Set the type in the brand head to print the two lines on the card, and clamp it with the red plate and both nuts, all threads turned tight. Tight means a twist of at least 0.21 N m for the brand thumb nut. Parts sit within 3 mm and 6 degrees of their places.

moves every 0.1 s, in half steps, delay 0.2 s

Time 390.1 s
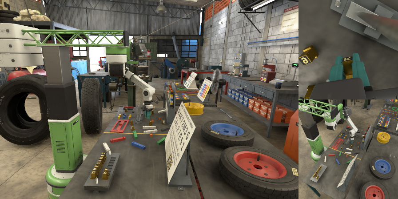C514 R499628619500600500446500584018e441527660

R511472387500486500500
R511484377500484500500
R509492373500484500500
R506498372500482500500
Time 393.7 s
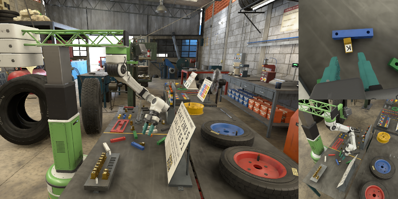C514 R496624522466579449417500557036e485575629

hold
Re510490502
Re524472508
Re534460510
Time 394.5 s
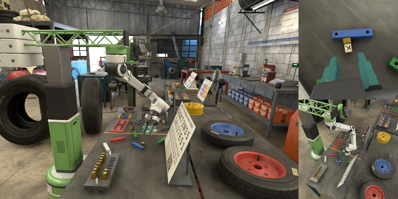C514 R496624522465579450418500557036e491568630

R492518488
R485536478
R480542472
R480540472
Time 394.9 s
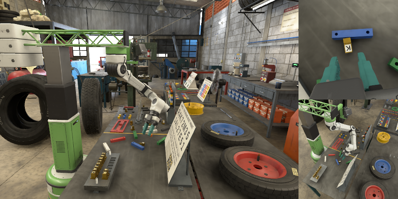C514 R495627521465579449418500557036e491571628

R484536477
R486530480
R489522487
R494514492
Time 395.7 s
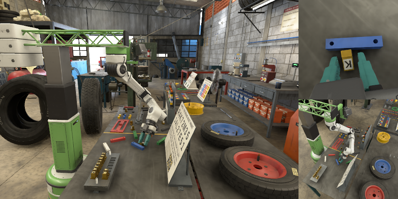C514 R490638514465579449418500557036e490577622

hold
hold
hold
hold
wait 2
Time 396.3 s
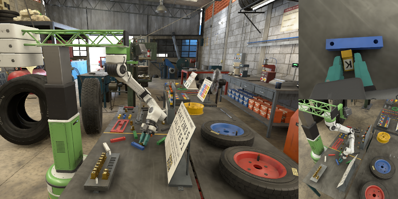C514 R490637514465579449418500557018e490577622

hold
R500488500
R501474502502498499500
R502460499505498497500
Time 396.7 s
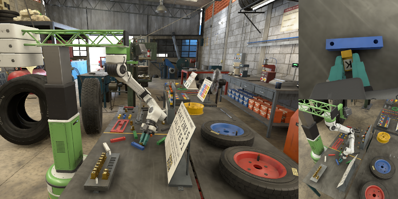C514 R490637514465579449418500557018e491577623

R503456496509500496500
R500466491513500491500
R500482487520498486500
R500494482525496483500
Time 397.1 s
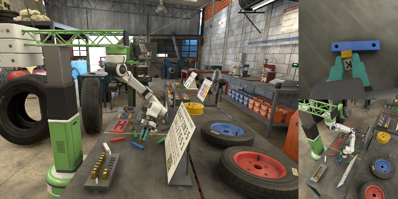C514 R491629513469583455417500556018e497573621

R501502479529496481500e567486432
R500504478531496481500
R500502478531496481500
R500502478531496481500
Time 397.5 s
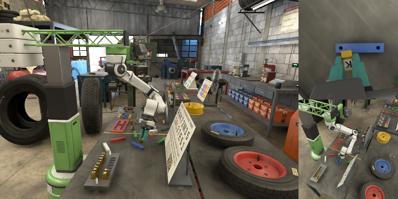C514 R491629509482594472416499554018e510570608

R503502479531496481500
R501500479531496481500
R500500478531496481500
R498500479531496482500
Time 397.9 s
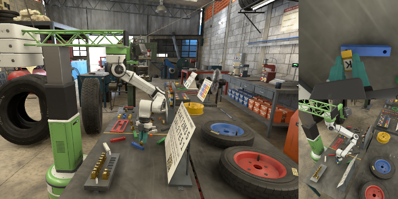C514 R491629505496600494414500551018e519570586

R499498480530496483500
R499498480530496483500e515478395
R499498480531496482500e516464387
R499498480531496482500e510456384
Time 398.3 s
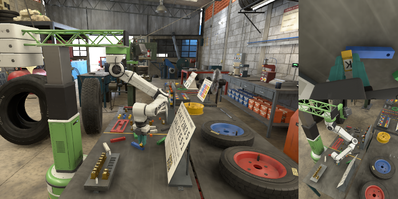C514 R491629500509598517412499548018e523567564

R498496479531496482500e498460387
R498496479532496484500e488462390
R498496479532496484500e479466394
R499494480531496485500e472470402
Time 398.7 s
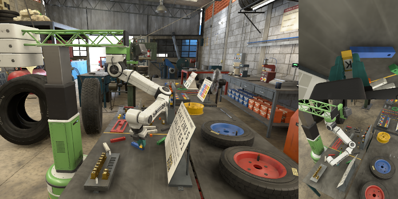C514 R491629496520589541411499545018e523559539

R497494479531496485500e467472409
R497494479531496485500e459476411
R498494479531496485500e452480412
R498494479532496484500e446482417
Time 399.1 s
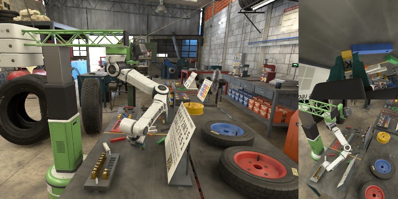C514 R490628491528574561410499543018e516553519

R496494478532496484500e437492422
R497496479529498486500e436496433
R498500483524498490500e441498444
R498508487514498493500e456506464
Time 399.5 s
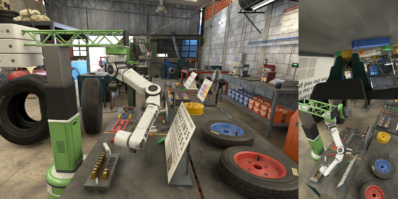C514 R490627487533555577408500540018e503550503

R499518494507500496500e471514483
R500522500e482514491
R500524500
R498524501
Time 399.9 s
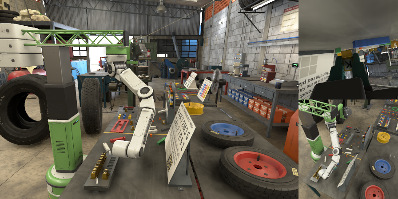C514 R490630485535547581408500539018e496552497

R498522501
R500516500
R500510500
hold
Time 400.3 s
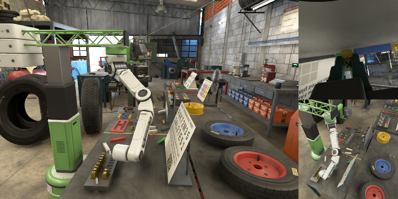C514 R490635485535548581408500539018e494555497

R500504500
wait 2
R500504500498500501516
R500502500
R500492500
R500478500498498501514
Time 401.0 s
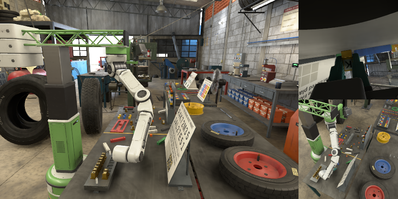C514 R490635485535547581408500539018e493556497

R498462501496494502500e526466503
R496456502490486503500e537454507
R495464503482472504500e551462526
R494478505475460508500e564478549
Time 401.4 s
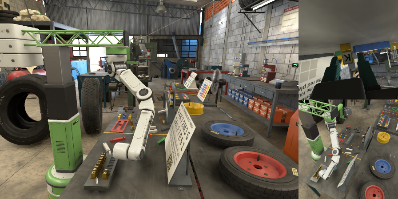C514 R489630485532549581407500536032e499550498

R492490506468450507500e572486565
R490496503464446504500e573488576
R491498500464446500500e566492579
R495498498465448497500e559496584
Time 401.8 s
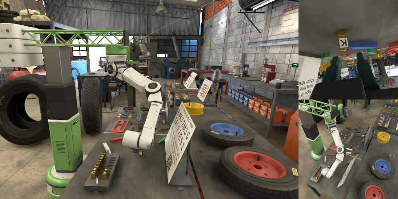C514 R488626486505566575400500506032e513545511

R496496500465448493500
R497498499464448491500
R499496498467448487500
R501496497470448484500
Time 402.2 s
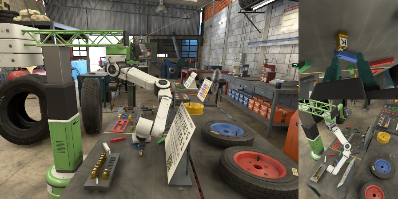C514 R487625486483584552405501468032e525545529

R503494496470448479500
R505494497471446477500
R506494499473446473500
R506494499477448471500
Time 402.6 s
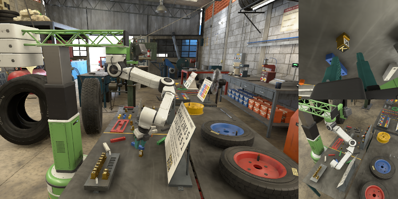C514 R487624485481595523425501434032e531544545

R506500499481454476500
R507508501486464480500
R505514502493478486500
R501514502496488493500
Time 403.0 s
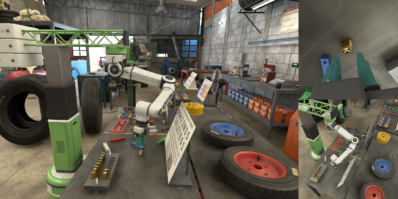C514 R489624485495600503453500411032e532542551

hold
R500502500
hold
R500500500
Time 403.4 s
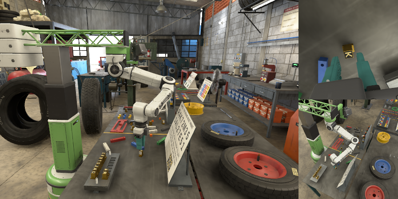C514 R489626485500600500461500408032e532544552

hold
hold
R497516499e498502492
R497532499
R499536498
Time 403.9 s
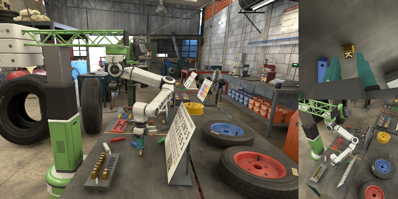C514 R489628485500600500461500408032e532544551

R500530500500500500468
R498522501
R500512500
R502504499
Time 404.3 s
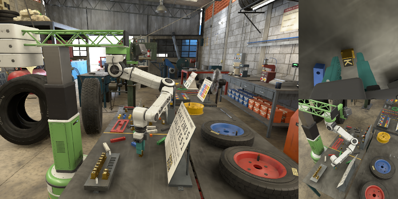C514 R488635485500600500461500408032e531548550

hold
R500500500
hold
hold
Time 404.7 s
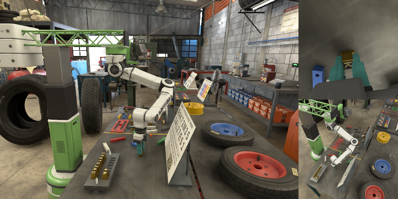C514 R489635485500600500461500408018e531548550

hold
R498488501
R498476501
R498458496500502500500
R492446488502508499500e507464483
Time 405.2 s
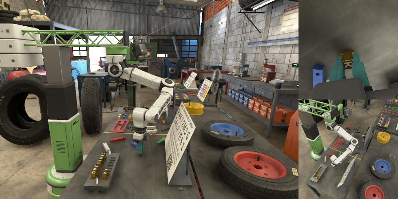C514 R489633485500600500461500408017e531547551

R476446469502522499500e500464455
R460454446500536500500e491470431
R445466429500550500500
R437474417500558500500
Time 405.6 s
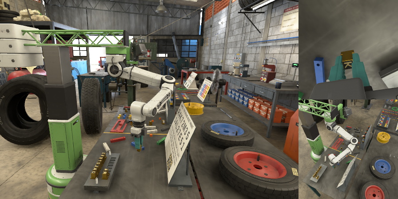C514 R484622478500600501447500415017e531540542

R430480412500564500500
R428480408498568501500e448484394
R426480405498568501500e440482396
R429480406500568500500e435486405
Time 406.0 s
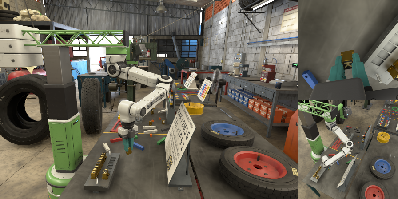C514 R469618460500600501414500448017e522538520

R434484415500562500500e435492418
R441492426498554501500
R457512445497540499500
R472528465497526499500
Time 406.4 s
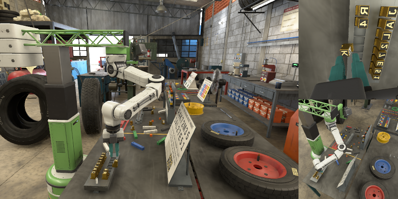C514 R455614441500600501400500492007e508536501

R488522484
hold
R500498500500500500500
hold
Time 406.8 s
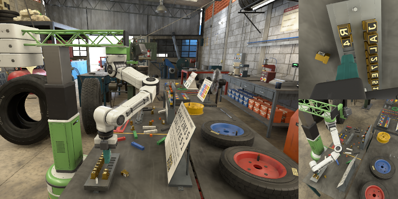C514 R452618436500600500400500504000e503538498

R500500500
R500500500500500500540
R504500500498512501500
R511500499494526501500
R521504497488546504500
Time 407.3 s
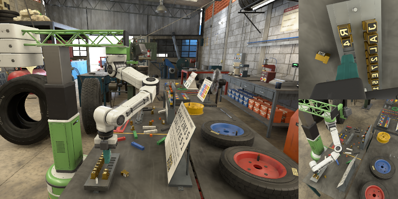C514 R452618436500600500400500505000e503539498

R529506495483566506500e534502532
R533508495482580509500e542504544
R535508494481586511500e539518548
R534510497483586515500e533530549
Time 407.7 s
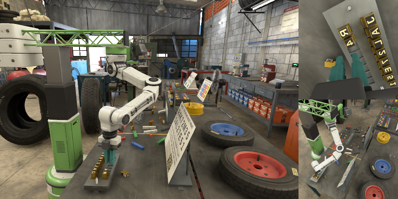C514 R457619436495600491410499543025e510539504

R532510498486584516500e523534542
R529512499488582517500e511538532
R528512502492580520500e499542521
R530512503495578521500e489534505
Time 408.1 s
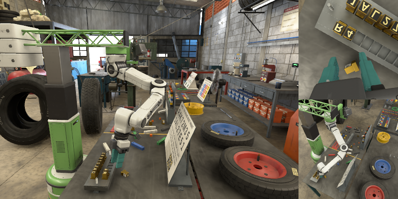C514 R464622435477597489453499588040e515546513

R531514505496580520500e477526485
R532514506499582521500e464520467
R530514507503580521500e448510450
R530518507506574517500e435504436
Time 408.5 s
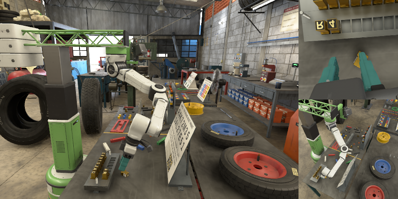C514 R470624436460592505510499600040e510552510

R525518506504558513500e436502438
R516516505504538507500
R509512505502520504500
R503506501
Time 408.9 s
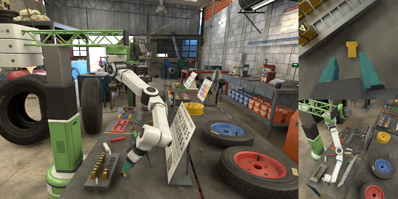C514 R476628437457586528554500584040e497553499

hold
hold
hold
R494514505
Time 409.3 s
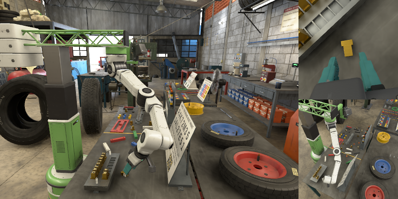C514 R477629437457585531559500581040e496554498

R485530510499502498500
R482536513
R486530512
R490522507
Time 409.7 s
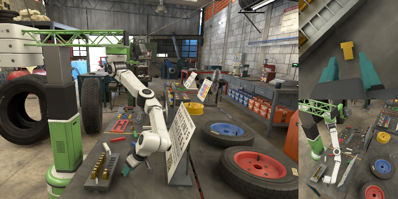C514 R474634439458585531560500580040e495556499

R492514506
R495508503
hold
hold
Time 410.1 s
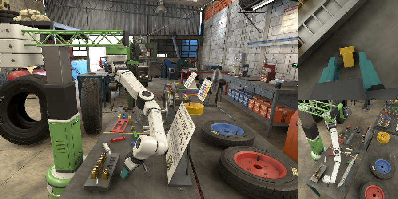C514 R473638440458585531560500580040e495558499

R500498500500500500460
hold
hold
hold
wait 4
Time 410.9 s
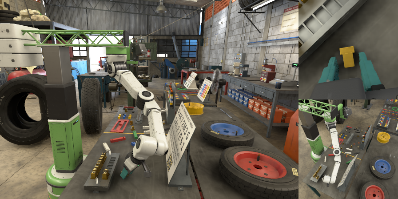C514 R473638440458585531560500580037e495558499

hold
hold
hold
hold
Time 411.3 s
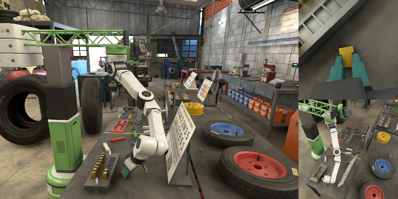C514 R473638440458585531560500580017e495558499

R501490502
R501480502498502496500
R503474501494506492500
R503476501489510487500
R505484502484514481500
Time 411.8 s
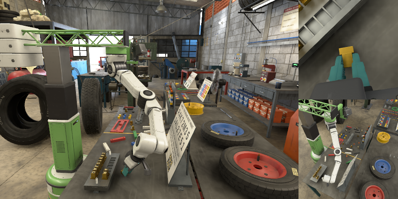C514 R473635440462587530562500579017e498556501

R506494499480516478500e534470515
R506498499477518476500
R508498498477520476500
R507498501475522477500
